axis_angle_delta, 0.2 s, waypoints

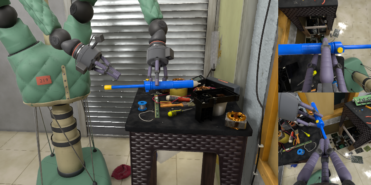R 515 223 231, 44 73 -52, 89 -32 32, 2. L 564 361 190, 62 -25 -74, 0 -95 32, 42. Camera 1351 57 495, -89 27 -37, 30 95 -3

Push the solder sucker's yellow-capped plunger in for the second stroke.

right position: -1.9 -6.3 -1.2; rotation: -0.95 0.32 -0.01 0.2; gripper: 0.1
left position: 0.0 0.0 0.0; rotation: 0.58 -0.57 0.58 0.1; gripper: 3.1
